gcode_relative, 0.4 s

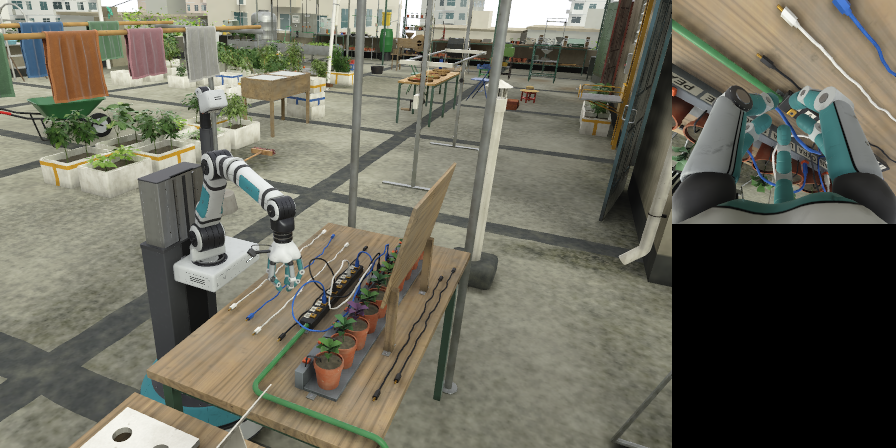R 567 -249 170, 7 -6 -100, 29 96 -4, 31, tips 0 -23 147, 22 -7 146, 14 19 147, -14 19 147, -22 -7 147. Base. Camera 1269 -1428 983, -38 83 -40, 91 42 3

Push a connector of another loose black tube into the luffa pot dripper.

G91 G1 X11.3 Y-14.9 Z-87.6 A-4.7 B6.0 C13.7 S31.0
